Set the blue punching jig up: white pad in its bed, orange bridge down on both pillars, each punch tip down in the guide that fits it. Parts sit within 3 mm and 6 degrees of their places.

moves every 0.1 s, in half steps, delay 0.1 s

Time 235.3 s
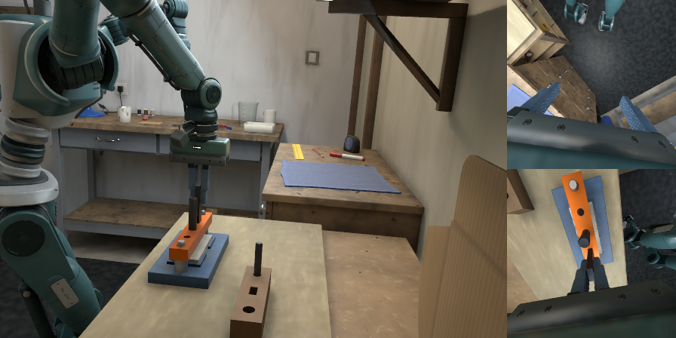C515 R480573464500600502401500512010e440467423 L445522597500600500444500583110e387482642

R500516497
R499508499
hold
hold
R500500497
R500500497500500500512
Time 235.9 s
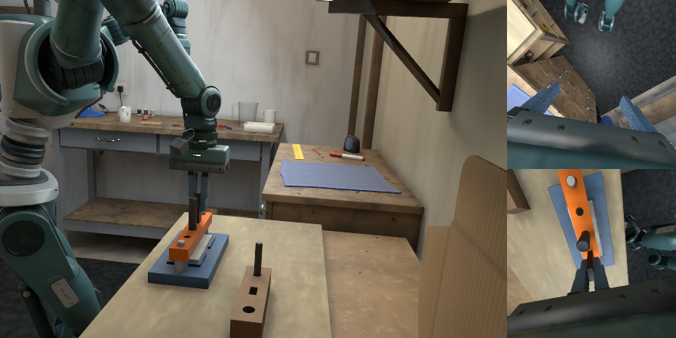C515 R480576464500600502401500512010e442469422 L445522597500600500444500583110e387482642

hold
hold
hold
R500496500
R500476500
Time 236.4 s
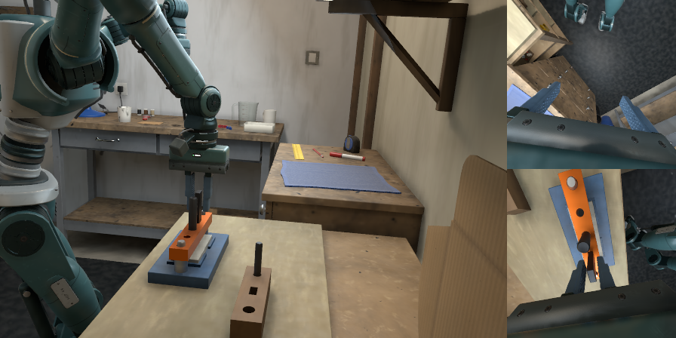C515 R480576463500600502401500512022e442469422 L445522597500600500444500583110e387482642

R500454500
R504440496
R513440484500500500508
R533452454
R553470426
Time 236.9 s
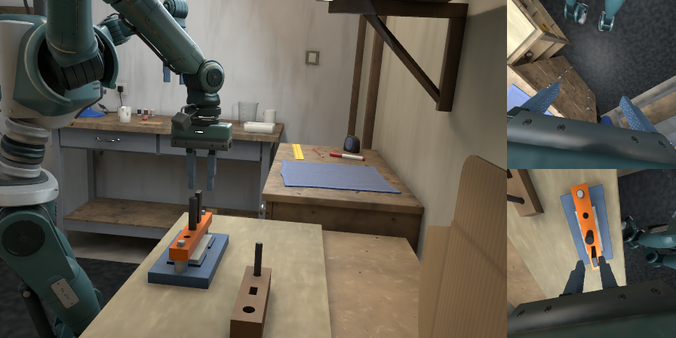C515 R482563461500600502401500512029e434463423 L445522597500600500444500583110e387482642

R562488410e497522483
R567502409e512532481
R567512409497500500500e524536484
R565520410
R562532413
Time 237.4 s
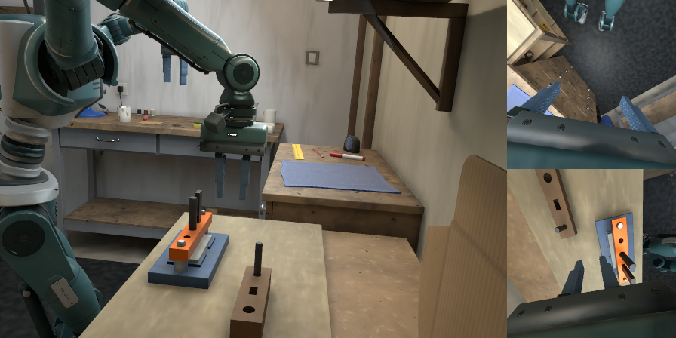C515 R499562438500600502401499512030e435469419 L445522597500600500445500583110e387482642

R557542419
R542546440
R525542466
R510528487
R503514497
